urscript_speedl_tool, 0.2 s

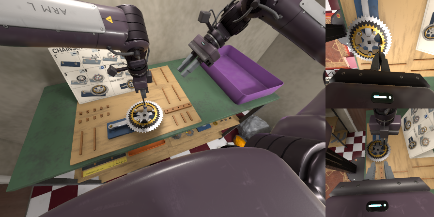R 78 266 358, -67 71 -24, -33 0 94, 24. L -86 372 330, 1 100 0, -19 0 98, 5. Base. Camera 1390, 0 83 56, 100 0 0

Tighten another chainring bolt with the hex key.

speedl(in_tool([0.000, 0.000, 0.000, 0.00, 0.00, 0.00]), a=5) # right
rq_move(200) # right
speedl(in_tool([-0.003, -0.009, 0.001, 0.01, -0.01, 0.59]), a=5) # left
rq_move(255) # left
set_base([0.000, 0.000, 0.00])
